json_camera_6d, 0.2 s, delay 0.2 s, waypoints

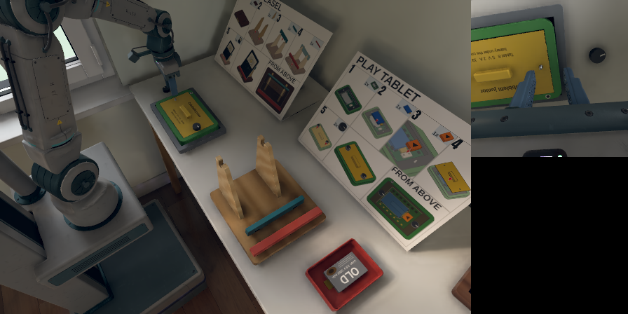R -214 -232 976, 2 60 80, -48 -69 54, 38. Camera 1473, -2 -60 -80
{"arm": {"position": [-0.214, -0.232, 0.976], "rotation": [-0.875, 0.397, -0.277, -0.484, -0.691, 0.537], "gripper": 0.038}}

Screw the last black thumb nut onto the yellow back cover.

{"arm": {"position": [-0.254, -0.273, 1.027], "rotation": [-0.249, 0.777, -0.578, -0.968, -0.188, 0.165], "gripper": 0.038}}
